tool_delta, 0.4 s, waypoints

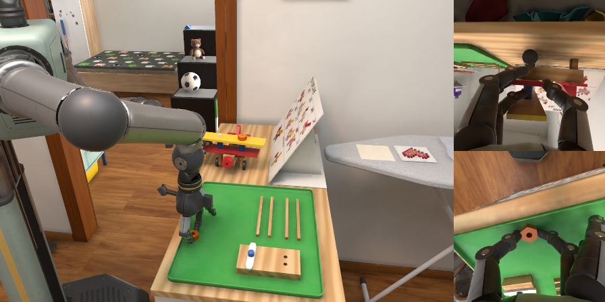R -99 638 732, -1 100 0, 33 0 94, 23, tips 0 -22 144, 23 96 135, 0 20 146, -23 94 136. L -85 580 1132, 83 51 -25, 29 0 96, 48, tips 0 30 145, 23 -10 143, 0 -35 147, -23 -9 143. Base. Camera 659, -1 47 88, 100 1 0

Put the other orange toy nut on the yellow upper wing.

R500500479500500500485t500507497i500493505m500489497r500491505 L500500500500500502485t500480494i500499500m500529492r500499500 B500500500
